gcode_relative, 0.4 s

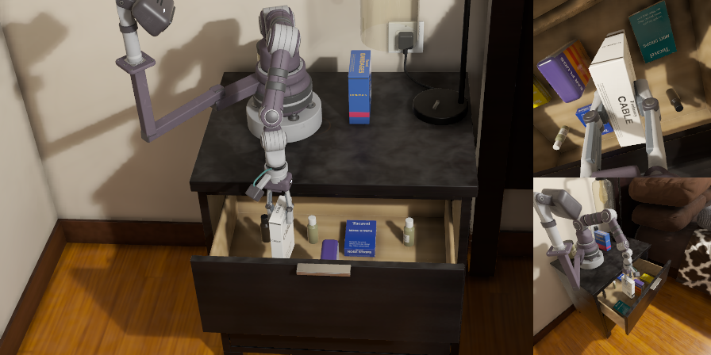R 222 -191 219, 0 0 -100, -80 -60 0, 25. Camera 1364 -988 1397, -66 44 -61, 61 79 -8

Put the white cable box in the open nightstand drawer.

G91 G1 X-0.6 Y1.6 Z-56.5 A0.5 B0.5 C0.0 S22.1
